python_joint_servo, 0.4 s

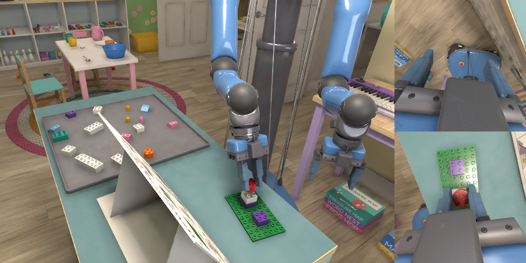R joints -20 23 82 9 -82 -20, 615 13 891, 32 27 -91, 65 -76 0, 30. L joints 2 10 100 0 -110 -2, 491 227 866, 0 0 -100, 0 -100 0, 94. Torso joints 700. Base. Camera 1198 21 1394, -82 -23 -53, -29 96 4
right.servo_j([-0.346, 0.409, 1.429, 0.152, -1.435, -0.353])
right.gripper.move(0.030)
left.servo_j([0.028, 0.177, 1.748, -0.001, -1.924, -0.029])
left.gripper.move(0.094)
torso.move(0.700)
base.move(0.000, 0.000, 0.000)

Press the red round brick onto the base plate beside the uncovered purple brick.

right.servo_j([-0.454, 0.617, 1.071, 0.093, -1.265, -0.224])
right.gripper.move(0.000)
